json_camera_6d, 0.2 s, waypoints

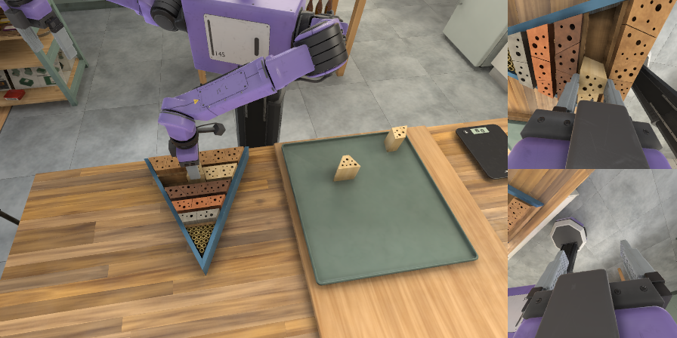R -521 -313 739, 0 56 83, -96 -24 17, 94. L -170 -4 816, 0 56 83, -15 -82 56, 45. Base. Camera 787, 0 -56 -83
{"right": {"position": [-0.521, -0.313, 0.739], "rotation": [-0.297, 0.790, -0.536, -0.955, -0.244, 0.169], "gripper": 0.094}, "left": {"position": [-0.170, -0.004, 0.816], "rotation": [-0.989, 0.124, -0.081, -0.149, -0.818, 0.555], "gripper": 0.045}, "base": [0.000, 0.000, 0.000]}

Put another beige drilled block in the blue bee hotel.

{"right": {"position": [-0.521, -0.313, 0.739], "rotation": [-0.296, 0.790, -0.536, -0.955, -0.244, 0.169], "gripper": 0.094}, "left": {"position": [-0.169, 0.005, 0.830], "rotation": [-0.989, 0.124, -0.082, -0.148, -0.818, 0.556], "gripper": 0.035}, "base": [0.000, 0.000, 0.000]}
